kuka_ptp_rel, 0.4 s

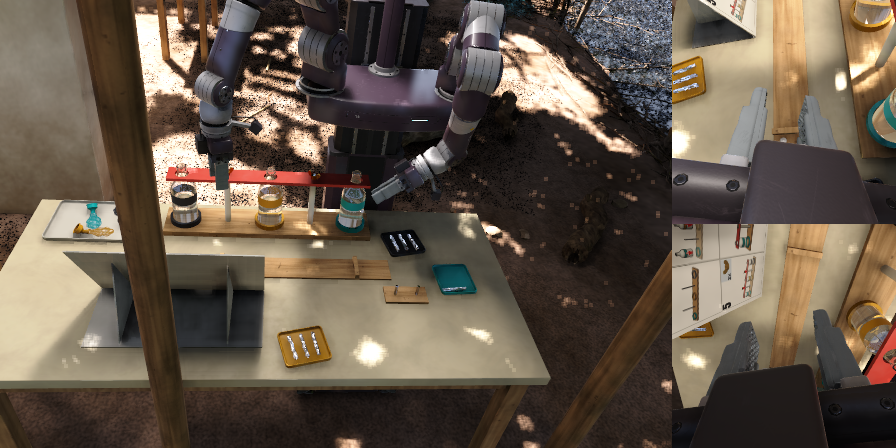R joints 43 17 39 95 1 29 27, 324 -433 336, 0 0 -100, -94 -33 0, 50. L joints -14 43 54 112 -55 -67 -54, 244 -28 243, 10 -79 -60, -93 14 -34, 30. Torso joints 885. Base. Camera 1399 -313 1071, -77 12 -62, 8 99 10

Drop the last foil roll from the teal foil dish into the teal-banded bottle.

L: PTP_REL {A1 3.38, A2 -3.10, A3 1.09, A4 -1.93, A5 20.70, A6 15.77, A7 -15.47}
